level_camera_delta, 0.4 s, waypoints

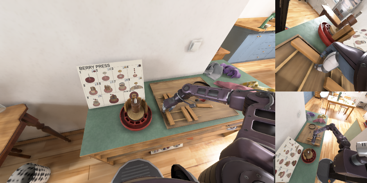R 198 553 328, -1 100 0, -98 -1 -19, 13, tips 13 21 104, 13 57 105, 5 37 61, -8 34 54, -18 33 48. Base. Camera 1378, 0 74 68, 100 0 0

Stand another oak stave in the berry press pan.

R502467491512500502496t500502500i500497500m500500500r500500500l500500500 B500499500
